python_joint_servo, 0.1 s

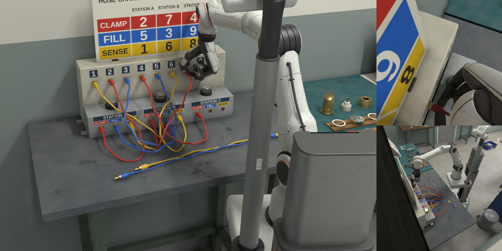R joints -22 22 77 -22 77 85, 683 298 173, 13 67 -73, 23 -73 -64, 0, tips 22 53 153, 26 82 156, 9 64 89, -14 61 79, -31 59 72. Torso joints 451. Base. Camera -1064 387 926, 87 -5 -49, -5 -100 2
arm.servo_j([-0.390, 0.389, 1.348, -0.383, 1.343, 1.488])
arm.gripper.move(0.000)
arm.move_thumb(0.022, 0.053, 0.153)
arm.move_index(0.026, 0.082, 0.156)
arm.move_middle(0.009, 0.064, 0.089)
arm.move_ring(-0.014, 0.061, 0.079)
arm.move_little(-0.031, 0.059, 0.072)
torso.move(0.451)
base.move(0.000, 0.000, 0.000)

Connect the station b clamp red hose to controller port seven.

arm.servo_j([-0.391, 0.404, 1.324, -0.383, 1.347, 1.478])
arm.move_thumb(0.027, 0.070, 0.145)
arm.move_index(0.030, 0.064, 0.146)
arm.move_ring(-0.014, 0.061, 0.080)
arm.move_little(-0.030, 0.059, 0.072)
